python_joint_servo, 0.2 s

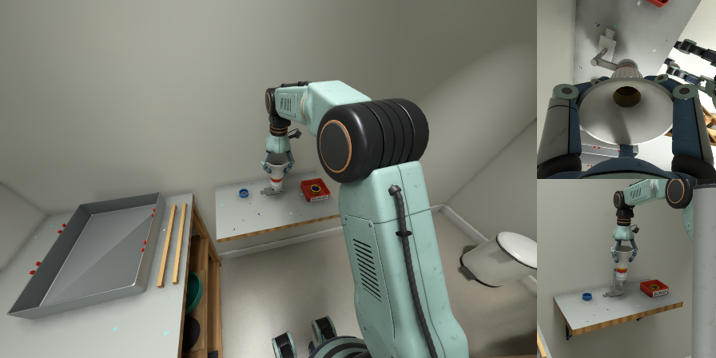R joints 1 27 71 0 73 -167, 558 -5 211, -1 1 -100, -97 24 1, 51, tips 0 -33 146, 30 17 146, -29 16 146. Torso joints 225. Camera 54 186 658, 69 -22 -69, -30 -95 0
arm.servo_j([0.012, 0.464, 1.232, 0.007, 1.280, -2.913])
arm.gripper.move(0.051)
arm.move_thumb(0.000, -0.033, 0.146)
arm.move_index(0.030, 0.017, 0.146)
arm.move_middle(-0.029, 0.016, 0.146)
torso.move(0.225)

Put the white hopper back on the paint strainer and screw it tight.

arm.servo_j([0.012, 0.468, 1.243, 0.007, 1.265, -2.913])
arm.gripper.move(0.036)
arm.move_thumb(0.000, -0.006, 0.135)
arm.move_index(-0.003, -0.001, 0.128)
arm.move_middle(0.003, -0.002, 0.128)
